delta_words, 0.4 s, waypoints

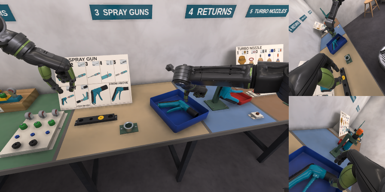R 240 381 521, 9 98 20, 87 -17 47, 47, tips 15 16 124, 23 78 125, 7 78 125, -10 40 66, -21 39 59. L -268 231 363, -1 100 2, -94 0 -35, 7, tips 15 -31 125, 15 -62 126, 6 -44 74, -10 -40 66, -21 -39 59. Base. Head -11 35. Camera 1285, 0 58 81, 100 0 0

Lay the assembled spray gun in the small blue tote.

R left 1 up 83 near 38 tipnear 1t500500500i500501500m500500500r500500500l501500500 L right 0 close 1t500500500i499499500m500500500r500500500l500500500 B500500500
